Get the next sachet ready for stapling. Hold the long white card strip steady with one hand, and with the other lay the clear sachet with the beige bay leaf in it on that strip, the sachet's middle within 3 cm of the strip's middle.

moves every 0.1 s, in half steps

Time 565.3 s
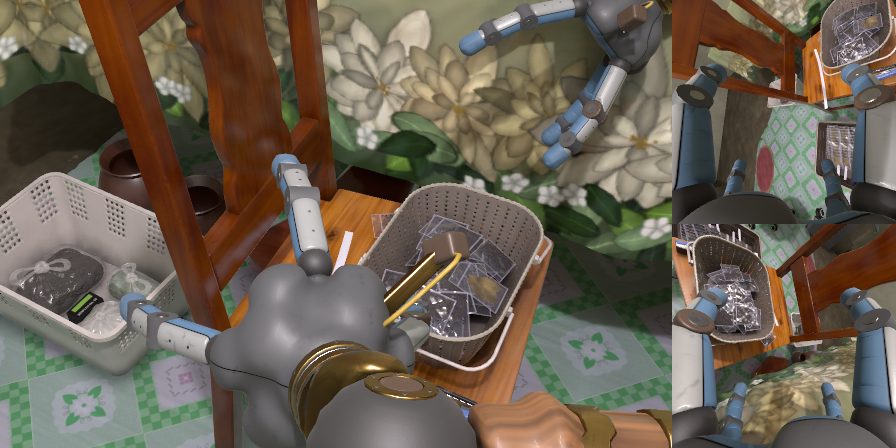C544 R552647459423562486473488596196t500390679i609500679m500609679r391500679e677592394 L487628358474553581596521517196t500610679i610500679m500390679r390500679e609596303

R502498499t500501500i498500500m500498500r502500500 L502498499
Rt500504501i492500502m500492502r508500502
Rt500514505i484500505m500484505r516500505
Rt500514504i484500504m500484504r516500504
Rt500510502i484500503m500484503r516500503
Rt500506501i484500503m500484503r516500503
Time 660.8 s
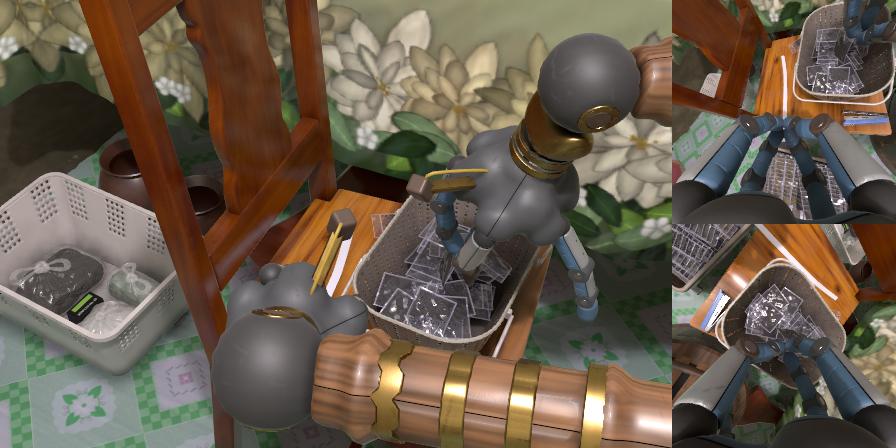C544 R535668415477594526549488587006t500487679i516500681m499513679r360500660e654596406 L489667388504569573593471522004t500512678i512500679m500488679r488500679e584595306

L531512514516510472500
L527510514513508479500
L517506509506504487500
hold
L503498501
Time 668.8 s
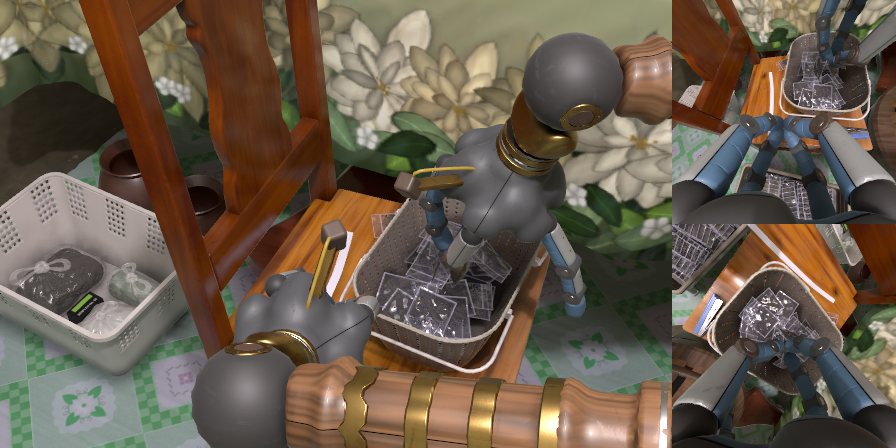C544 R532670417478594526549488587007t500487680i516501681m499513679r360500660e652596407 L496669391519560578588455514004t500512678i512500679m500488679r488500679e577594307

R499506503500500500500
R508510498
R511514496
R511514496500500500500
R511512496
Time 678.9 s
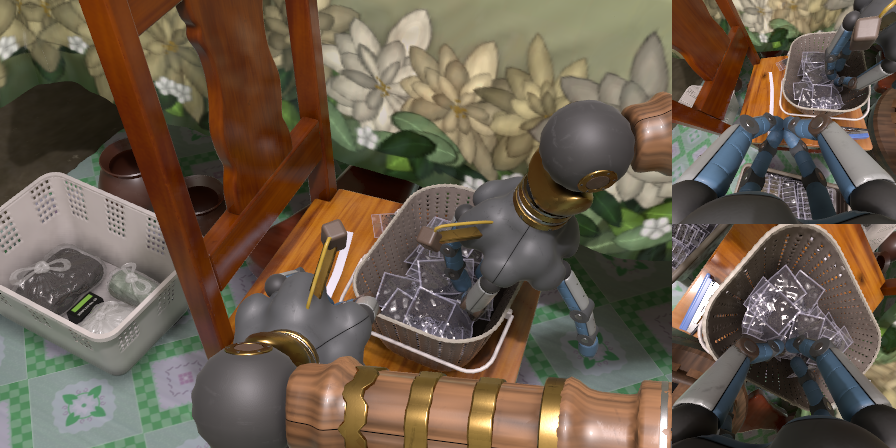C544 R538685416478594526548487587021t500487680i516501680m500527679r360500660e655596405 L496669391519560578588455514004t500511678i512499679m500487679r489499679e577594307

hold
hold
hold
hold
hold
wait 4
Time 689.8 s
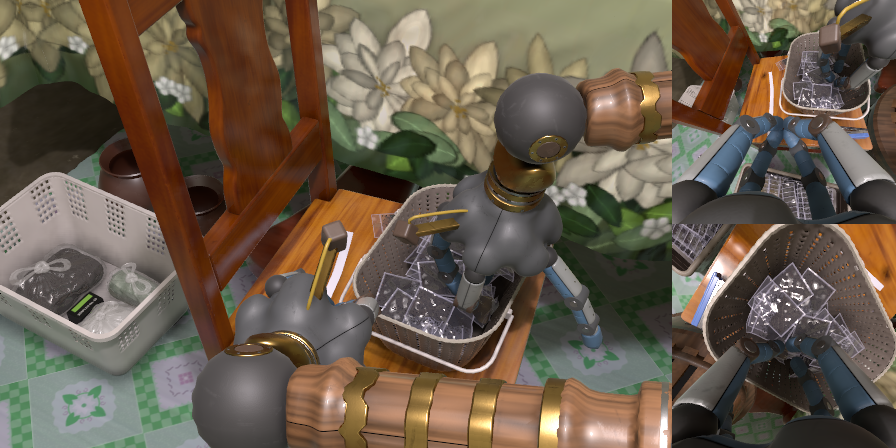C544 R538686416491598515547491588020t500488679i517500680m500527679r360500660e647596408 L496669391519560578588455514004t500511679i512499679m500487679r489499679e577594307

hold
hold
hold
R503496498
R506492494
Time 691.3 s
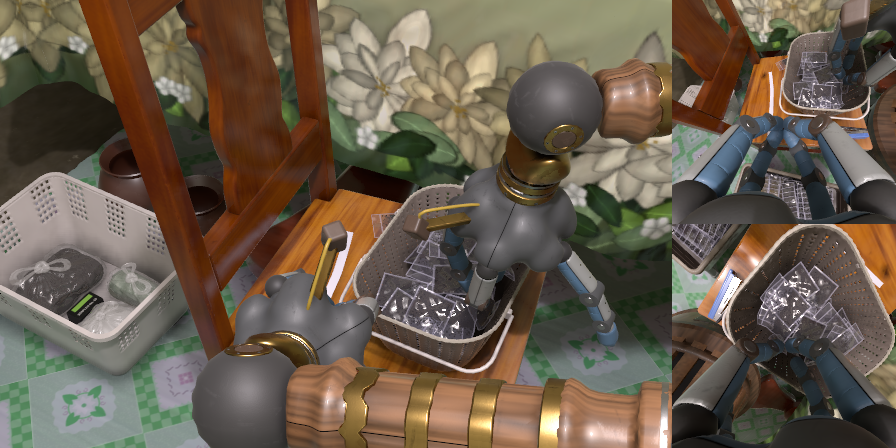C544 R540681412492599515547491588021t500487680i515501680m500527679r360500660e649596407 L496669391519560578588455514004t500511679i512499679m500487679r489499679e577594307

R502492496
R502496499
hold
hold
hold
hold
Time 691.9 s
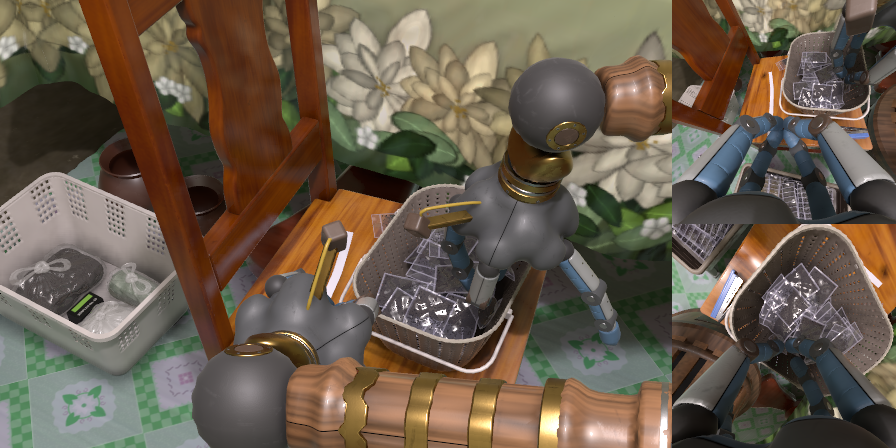C544 R540680411492599515547491588021t500487680i515501680m500527679r360500660e649596407 L496669391519560578588455514004t500511679i512499679m500487679r489499679e577594307

hold
hold
hold
hold
hold
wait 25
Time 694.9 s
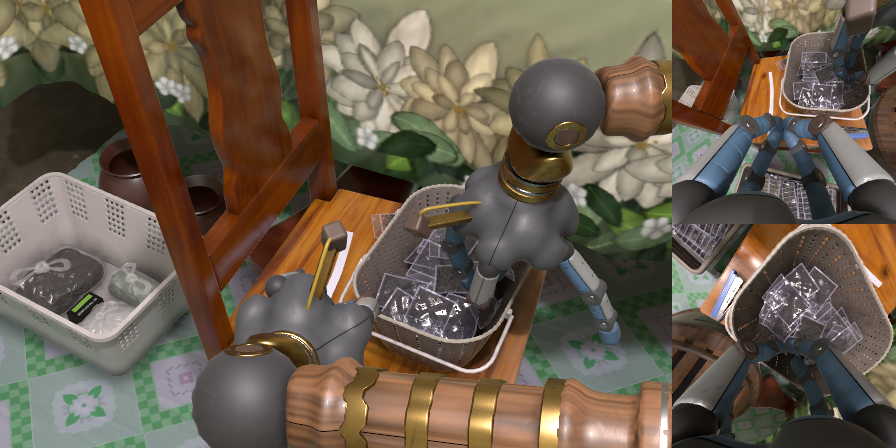C544 R540680411492599515547491588021t500487680i515501680m500527679r360500660e649596407 L496669391519560578588455514004t500511679i512499679m500487679r489499679e577594307

hold
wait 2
Li495499497
Li495499497
Li495499498
hold
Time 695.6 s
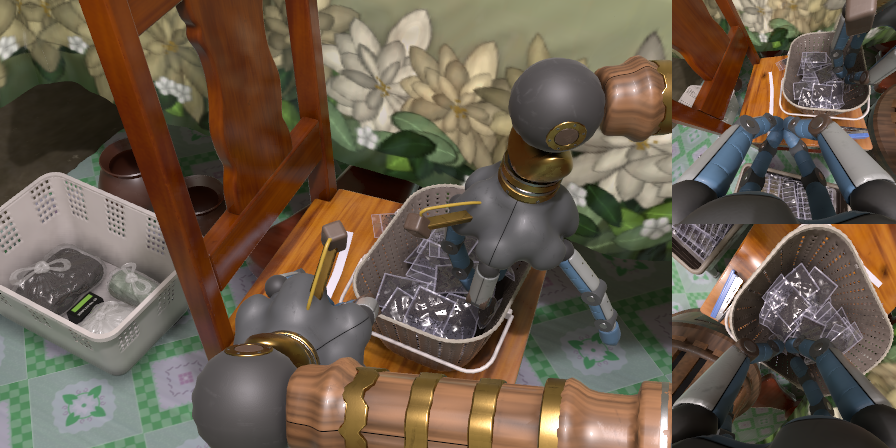C544 R540680411492599515547491588021t500487680i515501680m500527679r360500660e649596407 L496669391519560578588455514004t500511679i512499679m500487679r489499679e577594307

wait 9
Lm499504497
hold
hold
Lm500504498
hold
hold
Li496500498
hold
hold
hold
hold
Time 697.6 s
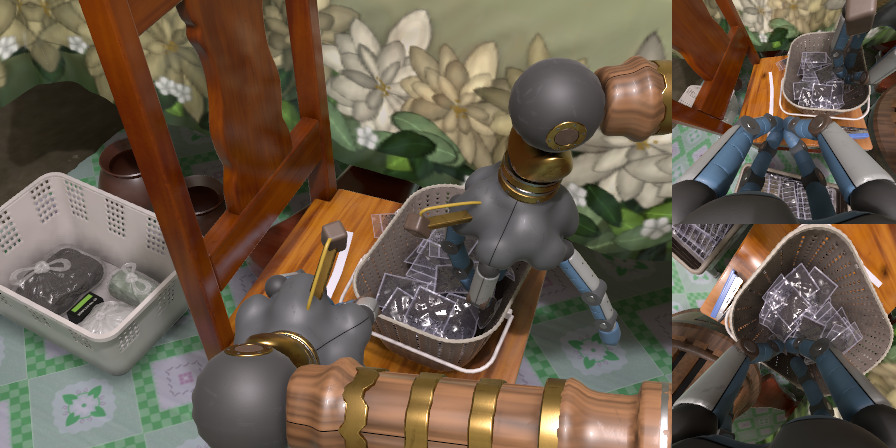C544 R540680411492599515547491588021t500487680i515501680m500527679r360500660e649596407 L496669391519560578588455514005t500511679i511499679m500487678r489499679e577594307

hold
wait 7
R504496507
R506492515
R508490518
R507490517
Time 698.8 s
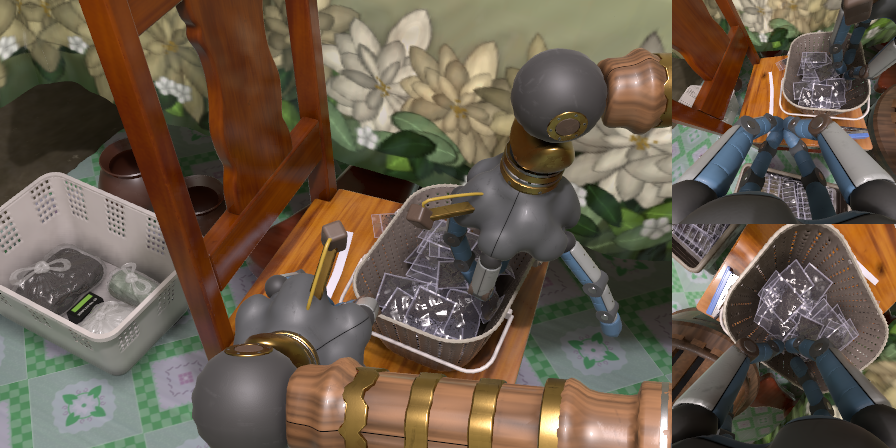C544 R541679414491599515547491588021t500487680i515501680m500527679r360500660e651596407 L496669391519560578588455514005t500511679i511499679m500487678r489499679e577594307

R507490517 Lr505501497
R507488517
R504484514 Li496499498
R500478512
R499476510497500499500 Lm500505498
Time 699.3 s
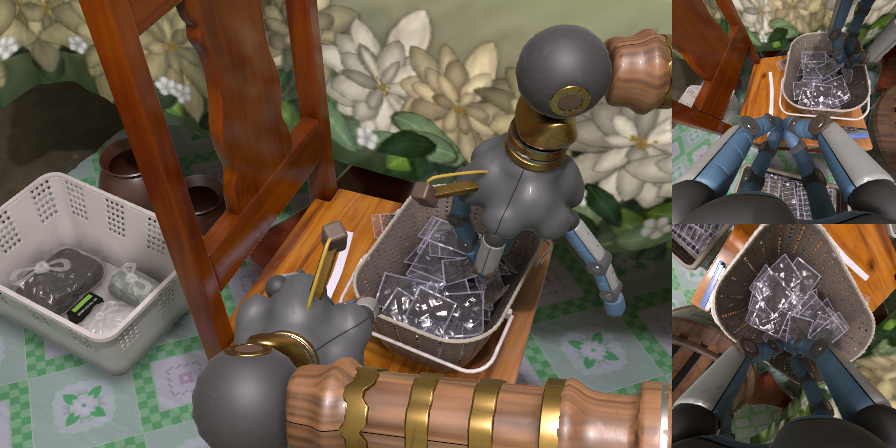C544 R542675418491599514547491588021t500487680i515501680m500527679r360500660e652596407 L496669391519560578588455514005t500511679i511498679m500487678r489499679e577594307

R501476509
R499476510497500499500
R501478509496498498500
R499478510
R499476510497500499500
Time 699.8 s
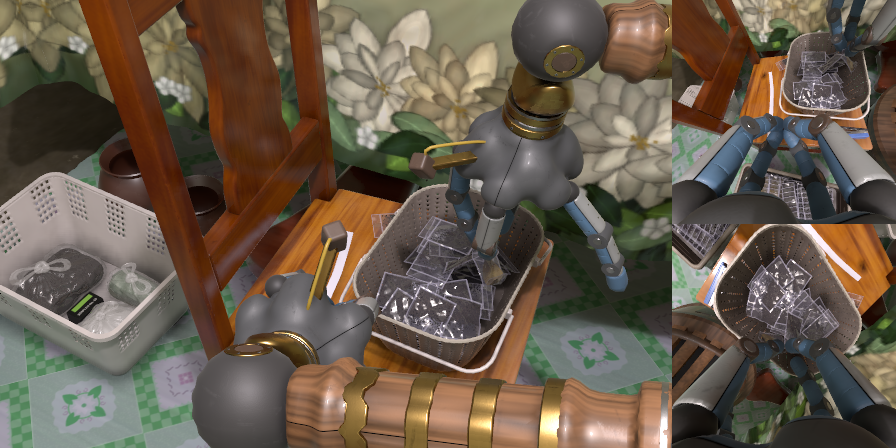C544 R542669421492599511546493588021t500487680i515501680m500527679r360500660e651596407 L496669391519560578588455514004t500511679i511498679m500487679r489499679e577594307

R495476507497500499500
R491474505497500499500
R490474506496500498500
R490474506495500496500 Lr505500498
R490472506 Lm499504498
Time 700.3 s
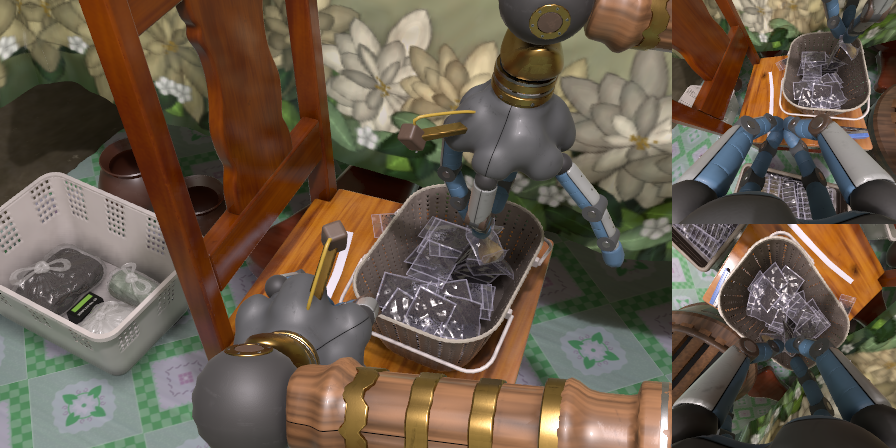C544 R539662422494600508546496589021t500487680i515501680m500527679r360500660e647596409 L496669391519560578588455514005t500511679i511498679m500487679r488499679e577594307

R489472504496500498500 Lt500498498
R489472504495498496500 Lr505500497
R490472506
R491476505496500498500
R492482502 Lt500498499
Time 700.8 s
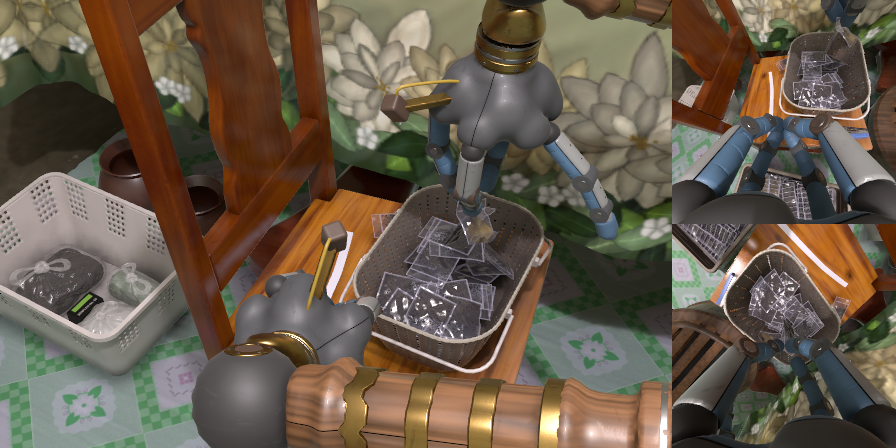C544 R536655423497600505545497589021t500487680i515501680m500527679r360500660e642596411 L496669391519560578588455514005t500511678i511499679m499487679r489499679e577594307

R497490502
hold
hold
hold
hold
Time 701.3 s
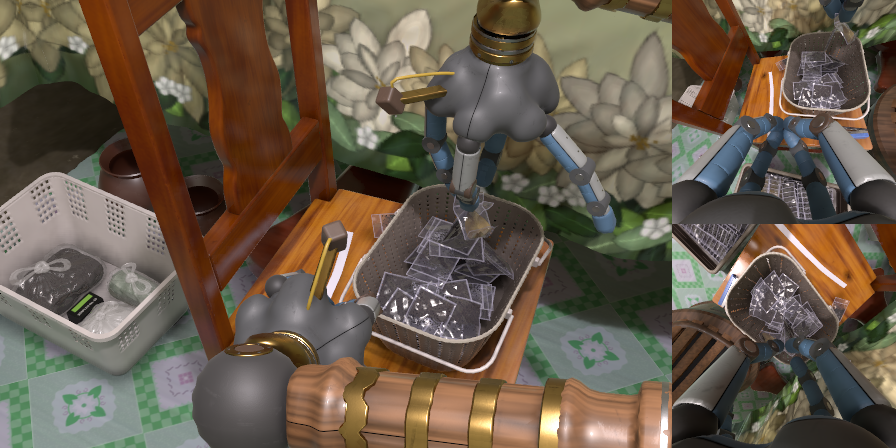C544 R536654424497600504546497589021t500487680i515501680m500527679r360500660e641596412 L496669391519560578588455514005t500512678i511499679m499487679r489499679e577594307

Lm500504498
hold
hold
hold
hold
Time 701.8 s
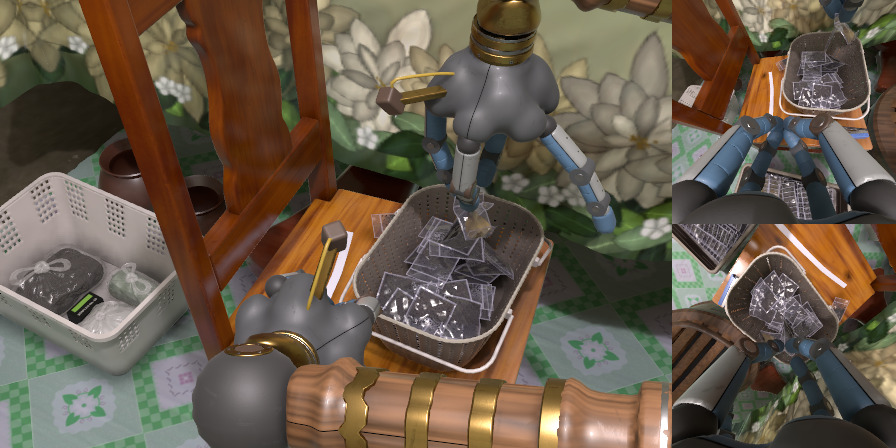C544 R536654424497600504546497589021t500487680i515501680m500527679r360500660e641596412 L496669391519560578588455514005t500512678i511499679m500487679r489499679e577594307

hold
hold
hold
hold
hold
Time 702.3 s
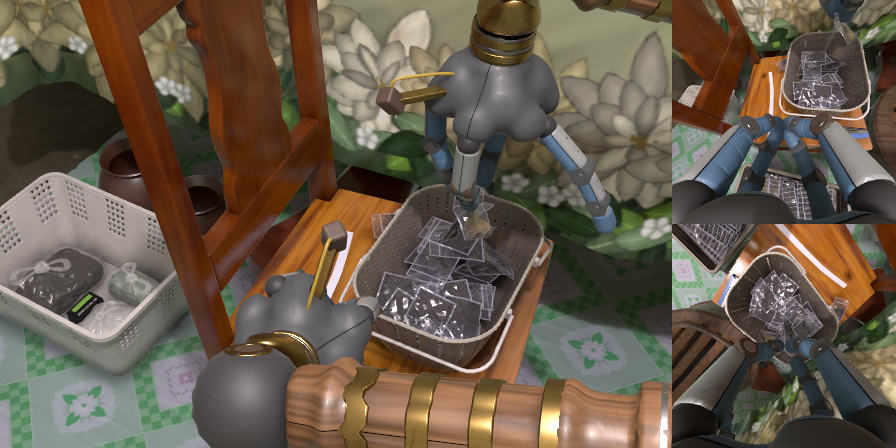C544 R536654424497600504546497589021t500487680i515501680m500527679r360500660e641596412 L496669391519560578588455514005t500512678i511499679m500487679r489499679e577594307

hold
hold
hold
hold
hold
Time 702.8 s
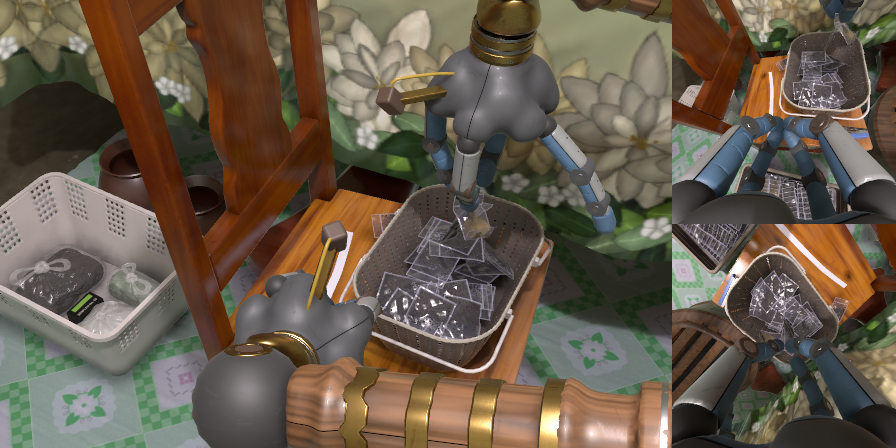C544 R536654424497600504546497589021t500487680i515501680m500527679r360500660e641596412 L496669391519560578588455514005t500512678i511499679m500487679r489499679e577594307

hold
hold
hold
Rt500501499
hold
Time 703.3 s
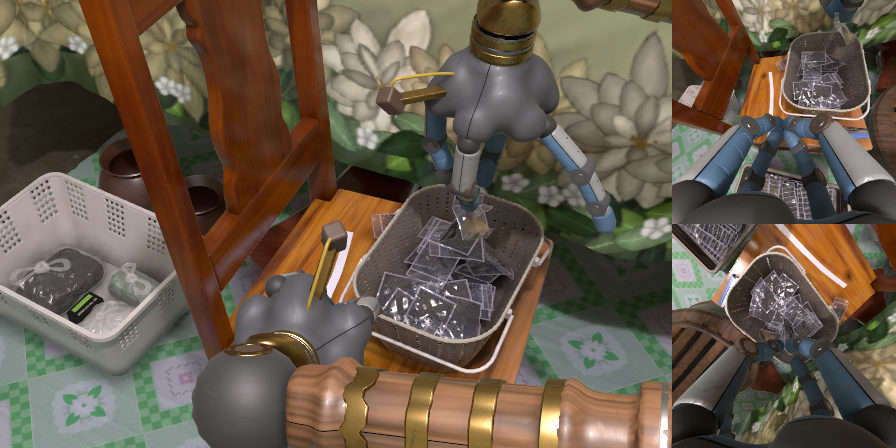C544 R536654424497600504546497589022t500487680i515501680m500527679r360500660e641596412 L496669391519560578588455514005t500512678i511499679m500487679r489499679e577594307

hold
hold
hold
hold
hold
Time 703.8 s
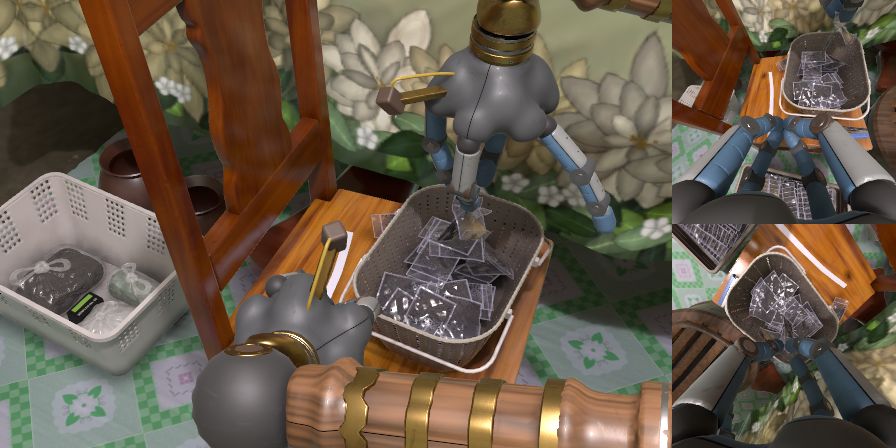C544 R536654424497600504546497589022t500486679i515501680m500527679r360500660e641596412 L496669391519560578588455514005t500512678i511499679m500487679r489499679e577594307

hold
hold
hold
hold
hold
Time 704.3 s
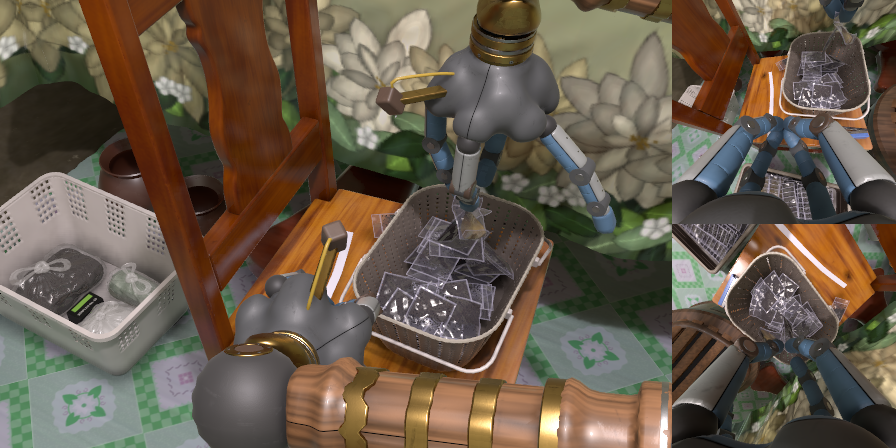C544 R536654424497600504546497589022t500486679i515501680m500527679r360500660e641596412 L496669391519560578588455514005t500512678i511499679m500487679r489499679e577594307

hold
hold
hold
hold
hold
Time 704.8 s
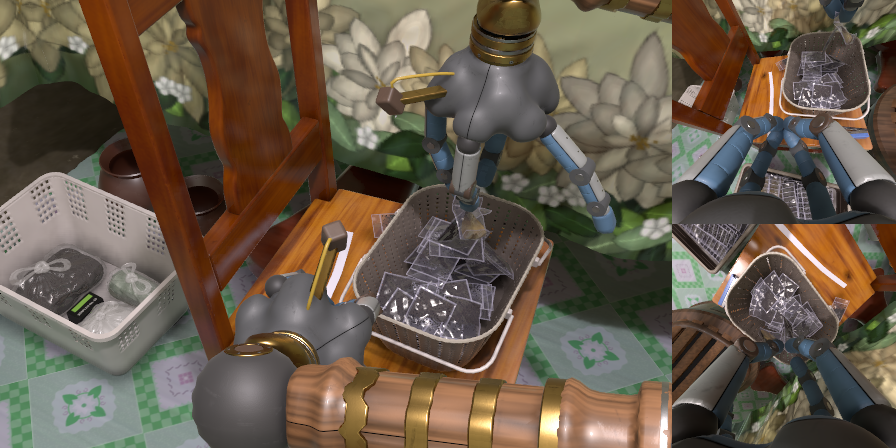C544 R536654424497600504546497589022t500486679i515501680m500527679r360500660e641596412 L496669391519560578588455514005t500512678i511499679m500487679r489499679e577594307

hold
hold
hold
hold
hold
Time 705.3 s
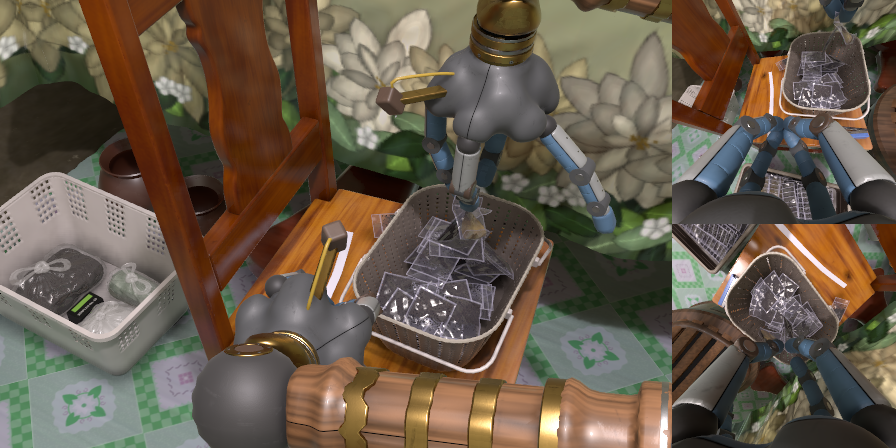C544 R536654424497600504546497589022t500486679i515501680m500527679r360500660e641596412 L496669391519560578588455514005t500512678i511499679m500487679r489499679e577594307

hold
hold
R501500502496490500500 L514494504502498499500
R500502504490482503500 L525492506502496499500
R499502505489480504500 L530490508501496497500
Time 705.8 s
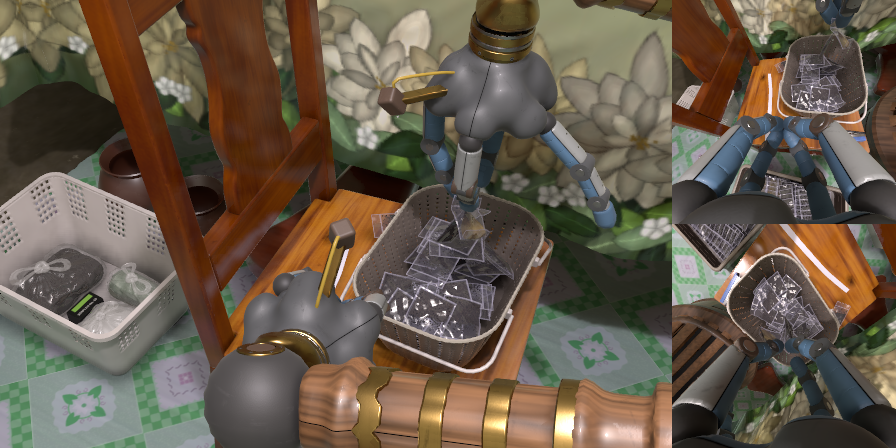C544 R535654424496600501539501592022t500486680i515501680m500527679r360500660e641596412 L498669392518559579587454515005t500512678i511499679m500487679r489499679e580595307

R500502504489480504500 L532490507501494497500
R500502504489480504500 L534492506502494496500
R499502503488478503500 L535490508502494496500
R499502503488478503500 L533488509502492496500
R499502503489480504500 L535492508501492495500
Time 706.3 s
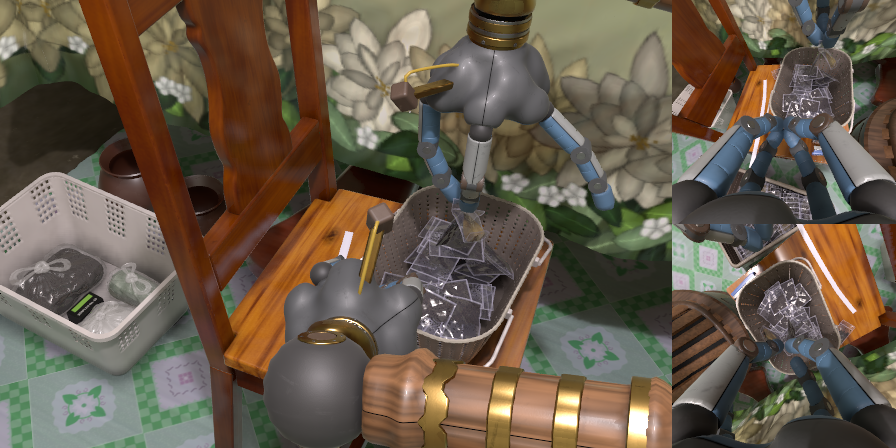C544 R535655424494599488520512597022t500486680i515501680m500527679r360500660e640596413 L507666394515558580585451520005t500512678i511499679m500487679r489499679e591596306

R500502504489480504500 L532492507501492495500
R500502504488480503500 L532490507502492496500
R499502503488480503500 L534490506502492496500
R499502503489480504500 L532490507502492496500
R500502504489480504500 L533490509504494495500
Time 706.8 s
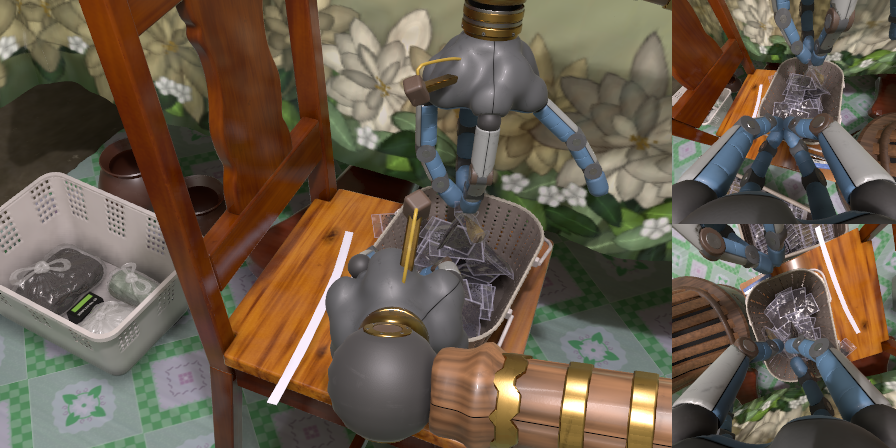C544 R534656425495597476500524597022t500486680i515501680m500527679r360500660e638596415 L515664396511556582581447526005t500512678i511499679m500487679r489499679e602596304

R499500505488480503500 L535490508503494494500
R498500504488480503500 L534492506501492495500
R499502503489478504500 L532492507502492496500
R499502503489478504500 L533490509502494496500
R499502503488480503500 L532490507502494496500
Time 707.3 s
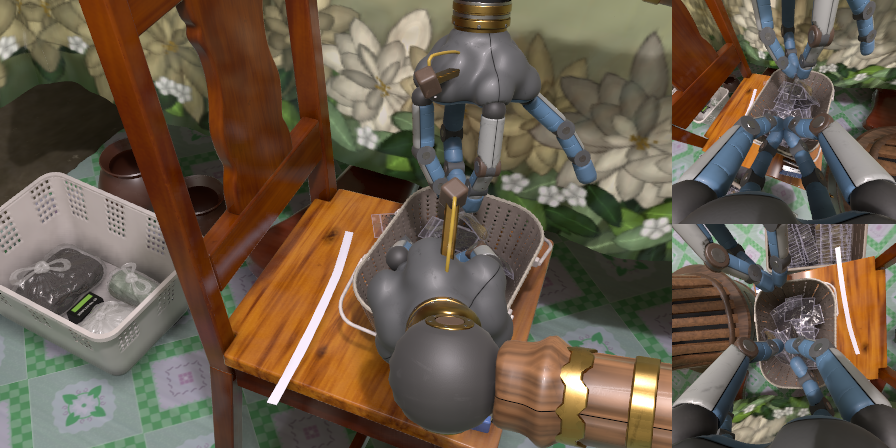C544 R534656426498593464479534592022t500486680i514501680m500527679r360500660e634595418 L524661398508554584576443530005t500512678i511499679m500487679r489499679e612595303

R498504504488480503500 L529490506501494497500
R498502504489480504500 L528492504501494497500
R499502503489480504500 L525494504
R499504503489482504500 L519494505502498499500
R498502504494488501500 L511496503
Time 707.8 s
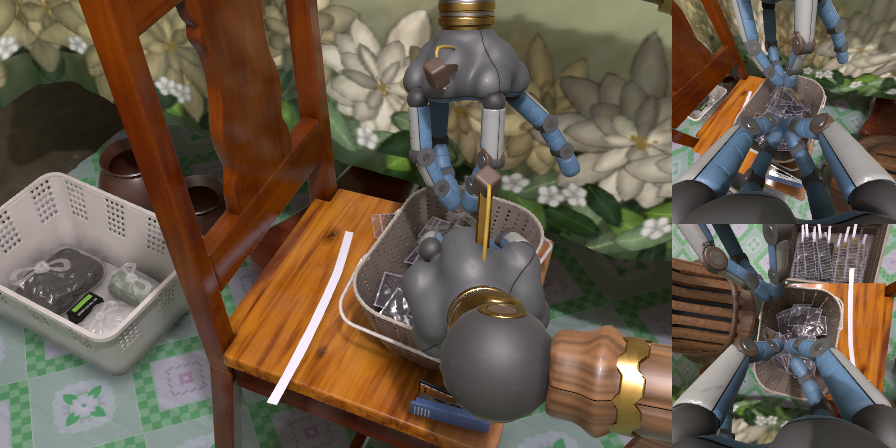C544 R533657426502589454461543581022t500486680i514501680m500527679r360500660e629594422 L531659400505553584574441533005t500512678i511499679m500487679r489499679e620594302

hold
R502498499
hold
L502498499
hold
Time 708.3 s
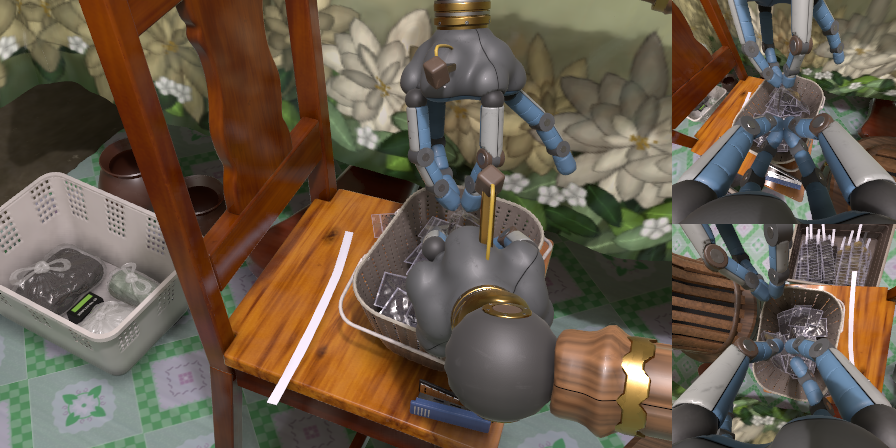C544 R533658427503588453460544580022t500486680i514501680m500527679r360500660e628593422 L531659400506553585573440532005t500512678i511499679m500487679r489499679e620594302

hold
Lt500511500i509500501m500490501r491500501
Lt500510500i508500501
Lt500511500i508500501r492500501
Lt500509501i508501500m500491500r492500500
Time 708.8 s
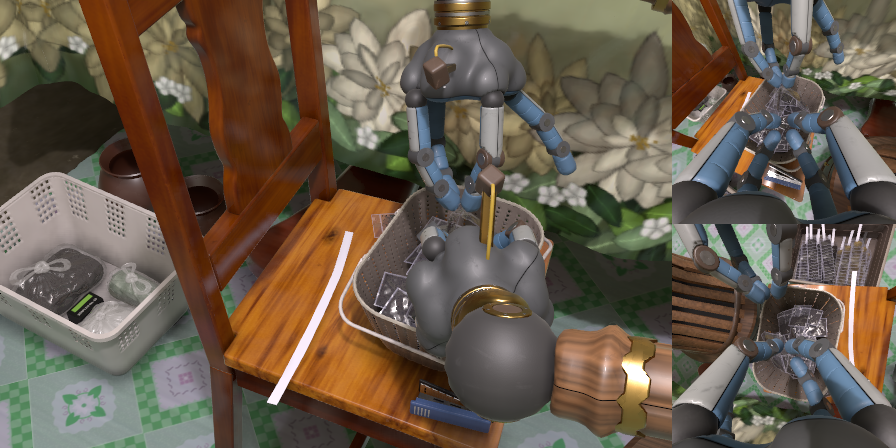C544 R533658427503588453460544580022t500486680i514501680m500527679r360500660e628593422 L531659400506553585573440532024t500522678i519499680m500478679r481499680e620594302

Lt500506501i507501500m500492500r492500500
Li507501500m500495500r493500500
Li505500500m500498500
hold
hold
